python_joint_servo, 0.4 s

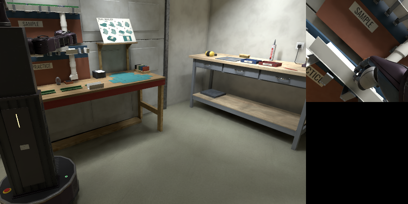R joints 97 43 -91 68 77 -34 18, 716 -214 1114, 41 10 -91, 87 24 43, 0, tips 15 41 99, 19 49 104, 3 49 103, -8 36 47, -19 35 43. Torso joints 670. Base. Camera -1419 -336 1301, 86 -35 -36, -38 -93 1
arm.servo_j([1.693, 0.744, -1.596, 1.181, 1.345, -0.600, 0.316])
arm.gripper.move(0.000)
arm.move_thumb(0.015, 0.041, 0.099)
arm.move_index(0.019, 0.049, 0.104)
arm.move_middle(0.003, 0.049, 0.103)
arm.move_ring(-0.008, 0.036, 0.047)
arm.move_little(-0.019, 0.035, 0.043)
torso.move(0.670)
base.move(0.000, 0.000, 0.000)

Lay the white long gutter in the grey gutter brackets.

arm.servo_j([1.541, 0.847, -1.537, 1.366, 0.895, -0.408, 0.642])
arm.move_thumb(0.017, 0.060, 0.088)
arm.move_index(0.018, 0.039, 0.100)
arm.move_middle(0.004, 0.036, 0.096)
arm.move_little(-0.018, 0.035, 0.043)
